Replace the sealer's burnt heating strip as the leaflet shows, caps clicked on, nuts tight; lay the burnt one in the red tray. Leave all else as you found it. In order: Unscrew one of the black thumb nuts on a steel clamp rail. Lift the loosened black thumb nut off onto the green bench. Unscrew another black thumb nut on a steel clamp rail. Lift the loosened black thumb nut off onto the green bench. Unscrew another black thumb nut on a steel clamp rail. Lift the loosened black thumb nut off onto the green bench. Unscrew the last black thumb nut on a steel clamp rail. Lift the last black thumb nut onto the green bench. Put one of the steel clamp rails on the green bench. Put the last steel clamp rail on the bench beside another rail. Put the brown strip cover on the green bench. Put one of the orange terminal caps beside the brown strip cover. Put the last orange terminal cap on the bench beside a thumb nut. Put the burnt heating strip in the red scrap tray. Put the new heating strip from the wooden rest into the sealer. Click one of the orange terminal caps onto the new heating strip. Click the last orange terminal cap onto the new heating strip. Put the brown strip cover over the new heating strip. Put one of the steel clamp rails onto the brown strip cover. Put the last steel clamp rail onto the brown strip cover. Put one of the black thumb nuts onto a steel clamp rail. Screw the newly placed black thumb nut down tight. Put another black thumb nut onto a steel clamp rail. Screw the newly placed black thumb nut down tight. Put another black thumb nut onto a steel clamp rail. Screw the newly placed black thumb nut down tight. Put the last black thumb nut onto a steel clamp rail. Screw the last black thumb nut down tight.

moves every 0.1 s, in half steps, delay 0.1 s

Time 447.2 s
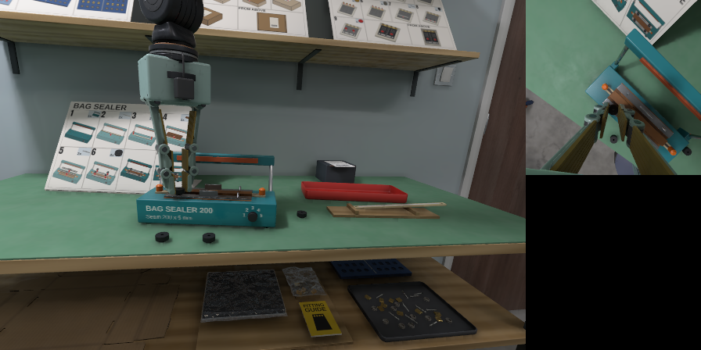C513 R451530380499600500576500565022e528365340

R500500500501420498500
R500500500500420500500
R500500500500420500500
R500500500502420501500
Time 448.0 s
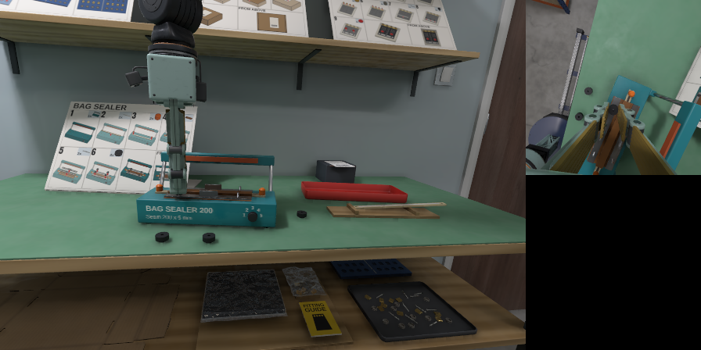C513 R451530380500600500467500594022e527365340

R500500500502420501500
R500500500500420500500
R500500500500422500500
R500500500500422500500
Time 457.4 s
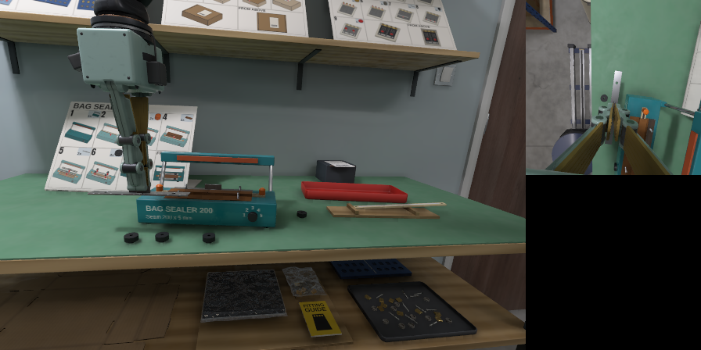C513 R435526363502600501500499600003e521366330

R400536472
R402540478
R407542484
R420544488
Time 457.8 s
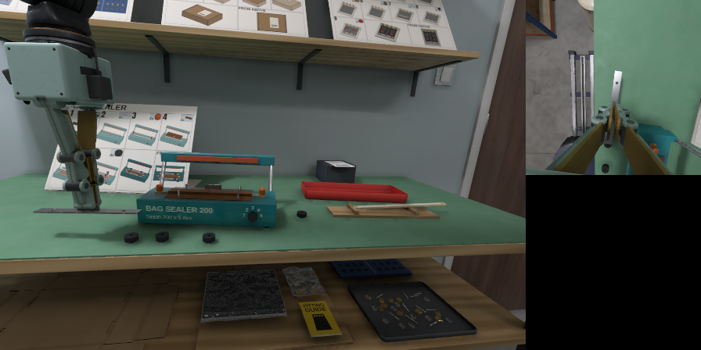C513 R414534357502600500500500600003e506379328

R435542493
R459540498
R479538500
R496530501
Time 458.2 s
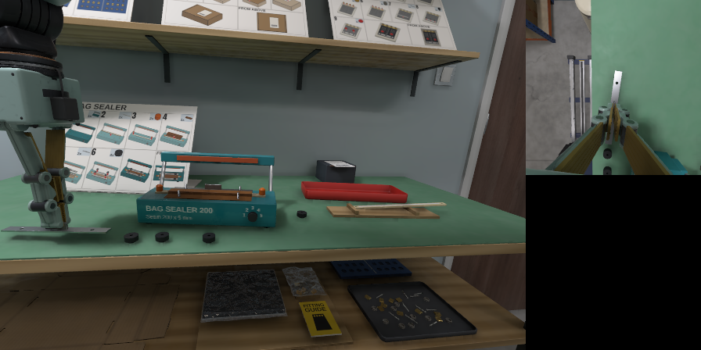C513 R402543356502600500500500600003e495391328

R499520502
hold
hold
hold
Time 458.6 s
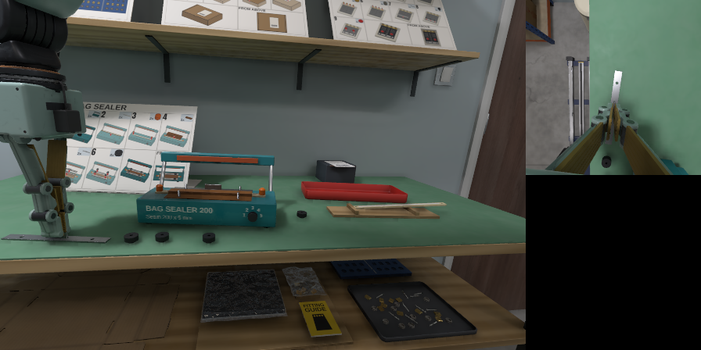C513 R402547356500600500500500600003e494393329

R500500500500500500514
hold
hold
hold
hold
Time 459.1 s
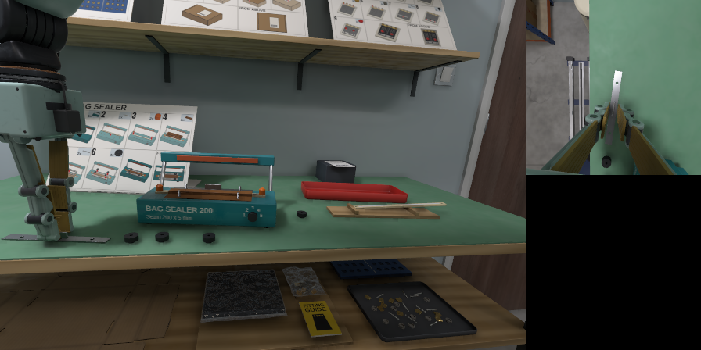C513 R402547356500600500500500600020e494393329

hold
R500486500500500500514
R504468501
R516450509
R532442518
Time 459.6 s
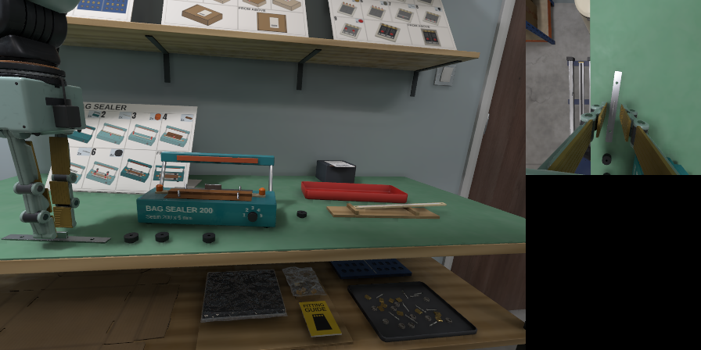C513 R402543356500600500500500600034e495391329

R555442531
R575446542
R587454550
R589460550
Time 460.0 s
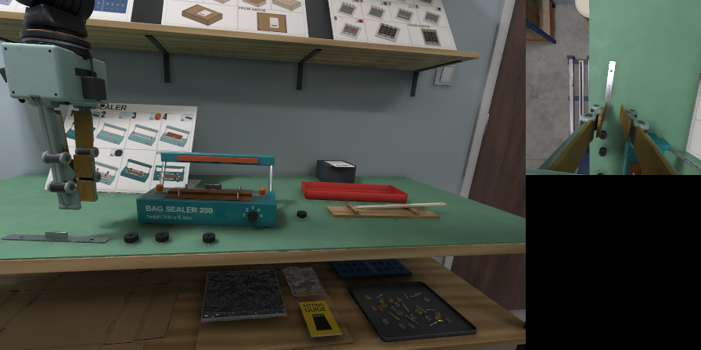C513 R413531362499600501500499600034e506380331

R591466551
R592470553
R592474553
R594478554
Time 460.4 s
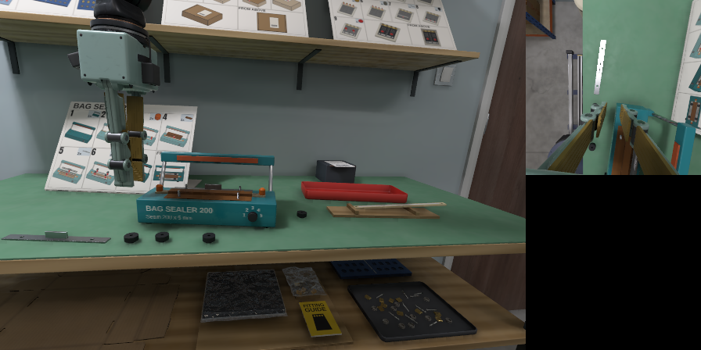C513 R432524373498600500500500600034e521368335

R594482554
R594486554
R585494549
R576502544
